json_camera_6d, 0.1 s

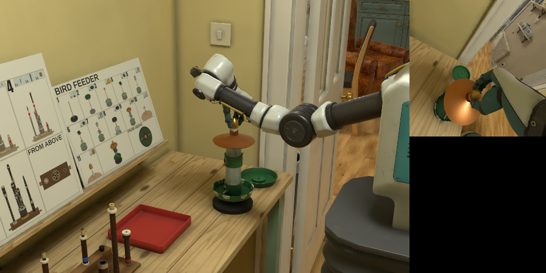R 92 -45 1686, 0 93 37, 62 -29 73, 21, tips 15 29 124, 24 63 125, 6 65 125, -10 40 65, -21 39 58. Base. Camera 1623, 0 -93 -36
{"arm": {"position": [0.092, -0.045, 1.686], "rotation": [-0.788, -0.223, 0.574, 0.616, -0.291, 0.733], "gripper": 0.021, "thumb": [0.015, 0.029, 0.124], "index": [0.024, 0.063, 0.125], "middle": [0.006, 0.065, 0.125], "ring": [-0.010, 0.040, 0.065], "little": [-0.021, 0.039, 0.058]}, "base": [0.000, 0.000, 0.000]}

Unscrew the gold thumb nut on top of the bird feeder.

{"arm": {"position": [0.092, -0.046, 1.685], "rotation": [-0.870, -0.177, 0.459, 0.492, -0.319, 0.810], "gripper": 0.005, "thumb": [0.017, 0.045, 0.119], "index": [0.023, 0.056, 0.124], "middle": [0.005, 0.056, 0.122], "ring": [-0.010, 0.040, 0.062], "little": [-0.020, 0.039, 0.056]}, "base": [0.000, 0.000, 0.000]}
